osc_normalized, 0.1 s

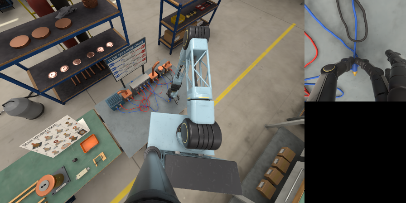R 539 33 50, 0 0 -100, -47 -88 0, 0, tips 0 -13 176, 30 95 176, 0 7 179, -30 106 171. Base. Head 5 68. Camera -2 208 1175, 38 4 -92, 10 -100 0

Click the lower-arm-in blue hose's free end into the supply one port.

[-0.011, 0.074, -0.006, 0.002, 0.000, -0.041, 1.00, 0.000, 0.000, 0.000, 0.000, 0.000, 0.000, 0.000, 0.000, 0.000, 0.000, 0.000, 0.000, 0.000, 0.000, 0.000, 0.000, 0.000]
